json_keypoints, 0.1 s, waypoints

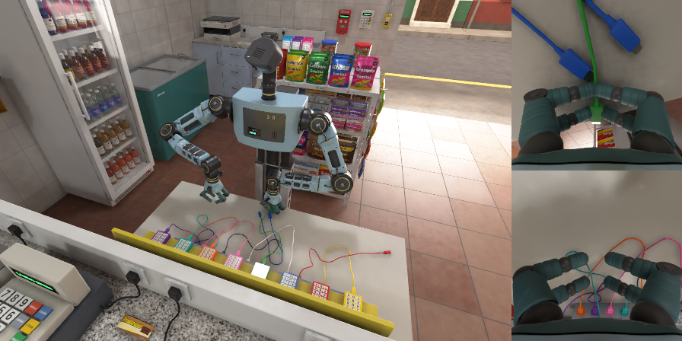R 311 -173 94, 0 0 -100, -2 100 0, 18, tips 19 -17 109, 19 17 109, -19 17 109, -19 -17 109. L 181 77 -10, 0 0 -100, -36 -93 0, 0, tips 19 3 106, 19 -6 106, -19 -13 107, -19 13 107. Base. Camera 1144 341 1013, -75 -27 -61, -35 94 0
{"right": {"points": [311.1, -173.6, 214.3, 311.4, -192.0, 94.2, 310.6, -154.3, 94.3], "thumb": [18.6, -16.9, 108.9], "index": [18.6, 16.9, 109.0], "middle": [-18.6, 16.9, 109.0], "ring": [-18.6, -17.1, 108.9]}, "left": {"points": [181.0, 77.2, 109.9, 177.0, 67.4, -10.1, 184.3, 86.0, -10.1], "thumb": [18.6, 3.4, 106.2], "index": [18.6, -6.0, 106.2], "middle": [-18.6, -13.0, 106.5], "ring": [-18.6, 12.9, 106.6]}, "base": [0.0, 0.0, 0.000]}

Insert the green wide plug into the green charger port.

{"right": {"points": [311.0, -173.8, 214.1, 311.4, -192.6, 94.0, 310.5, -154.3, 94.2], "thumb": [18.6, -17.5, 109.1], "index": [18.6, 17.1, 109.3], "middle": [-18.6, 16.8, 109.1], "ring": [-18.6, -16.9, 108.8]}, "left": {"points": [181.5, 77.7, 114.7, 177.7, 68.2, -5.3, 184.9, 87.7, -5.3], "thumb": [18.6, -9.6, 94.2], "index": [18.6, 13.7, 85.5], "middle": [-18.6, 9.1, 85.1], "ring": [-18.6, -9.3, 85.2]}, "base": [0.0, 0.3, 0.000]}
